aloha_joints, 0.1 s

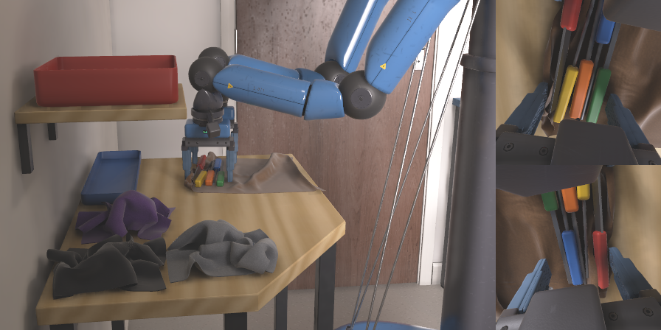R joints -15 18 89 5 -105 -66, 527 -76 25, 1 9 -100, 99 -13 0, 82. L joints -18 23 79 5 -101 -78, 549 41 18, -1 -9 -100, -99 13 0, 82. Torso joints 681. Base. Camera 638 1354 402, -13 -96 -27, -99 13 0
[-0.317, 0.408, 1.384, 0.091, -1.771, -1.362, 0.87, -0.264, 0.308, 1.557, 0.083, -1.829, -1.159, 0.87, 0.681, 0.000, 0.000, 0.000]

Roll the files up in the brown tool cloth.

[-0.318, 0.406, 1.387, 0.091, -1.773, -1.362, 0.84, -0.265, 0.304, 1.566, 0.083, -1.832, -1.157, 0.84, 0.681, 0.000, 0.000, 0.000]
